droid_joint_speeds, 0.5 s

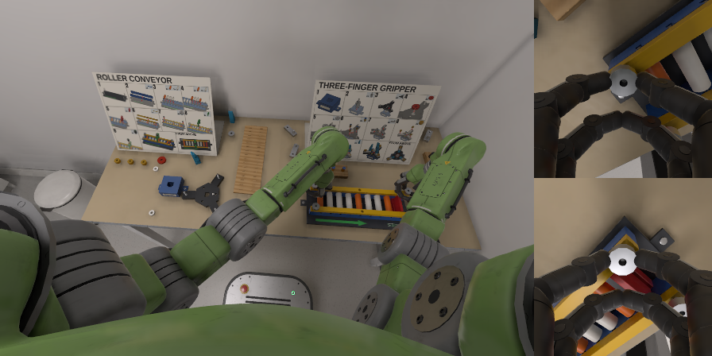R joints 33 -5 59 44 138 122 -121, 458 -445 80, 0 0 -100, -70 -71 0, 17, tips 19 -16 146, 18 16 146, -18 4 141, -18 -6 141. L joints -41 7 52 36 39 -117 133, 454 -126 80, 0 0 -100, -60 -80 0, 17, tips 19 16 145, 18 -16 145, -18 -5 142, -18 5 142. Torso joints 754. Base. Camera 97 3 802, 47 4 -88, 8 -100 0

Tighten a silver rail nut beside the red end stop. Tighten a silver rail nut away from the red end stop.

[-0.06, 0.22, -0.38, 0.24, -0.07, 0.11, 2.23, 0.99, 0.000, 0.000, 0.000, 0.000, 0.000, 0.000, 0.000, 0.000, 0.000, 0.000, 0.000, 0.000, 0.06, 0.17, -0.27, 0.14, 0.04, -0.07, -2.16, 0.99, 0.000, 0.000, 0.000, 0.000, 0.000, 0.000, 0.000, 0.000, 0.000, 0.000, 0.000, 0.000, 0.000, 0.000, 0.000, 0.000]
